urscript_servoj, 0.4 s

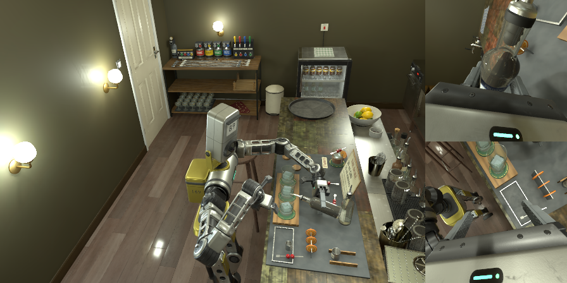R joints 132 82 -84 127 134 -93 -12, 276 -232 223, 18 46 -87, 94 -35 0, 110. L joints 86 21 -85 76 -40 36 37, 531 -114 127, 7 -95 -30, -13 29 -95, 54. Torso joints 479. Base. Camera 361 -1300 1249, -22 82 -54, 98 20 -8
servoj([2.3034, 1.4386, -1.4703, 2.2086, 2.3341, -1.6304, -0.2032]) # right
rq_move(0) # right
servoj([1.4991, 0.3593, -1.4814, 1.3254, -0.6914, 0.6354, 0.6498]) # left
rq_move(131) # left
set_torso([0.479])
set_base([0.000, 0.000, 0.0000])

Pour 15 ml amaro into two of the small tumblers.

servoj([1.4728, 0.3541, -1.4766, 1.3137, -0.6932, 0.6441, 0.6144]) # left
rq_move(155) # left
set_base([0.000, 0.000, 0.0003])
